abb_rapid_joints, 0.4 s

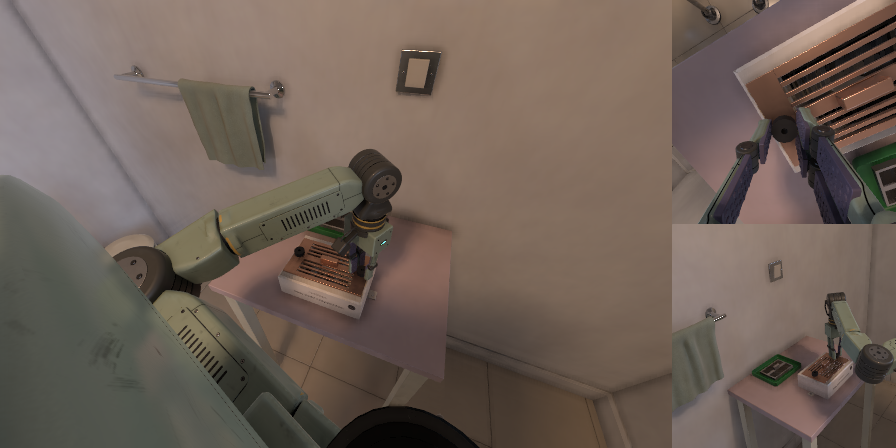R joints -98 93 74 127 78 101 161, 530 213 99, 0 0 -100, 19 98 0, 25. Torso joints 582. Base. Camera 221 51 557, 58 45 -68, 62 -79 0
MoveAbsJ [-98.2,92.9,73.8,126.7,77.7,101.1,160.7], vmax, fine, tool0;
g_MoveTo 25.2;
Set_torso [581.8];
Set_base [0.0,0.0,0.0];

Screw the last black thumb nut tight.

MoveAbsJ [-99.1,95.9,75.3,126.5,76.3,98.1,127.7], vmax, fine, tool0;
g_MoveTo 40.2;
